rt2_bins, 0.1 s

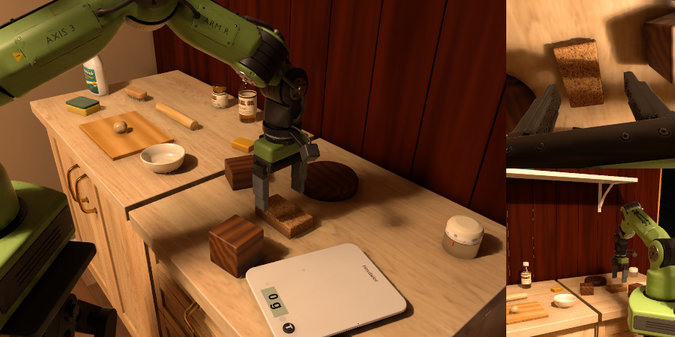R 271 -437 948, 1 0 -100, -73 69 -1, 84. Camera -426 -474 1408, 86 11 -50, 12 -99 0

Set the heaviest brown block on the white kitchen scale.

0 116 136 133 128 128 132 0
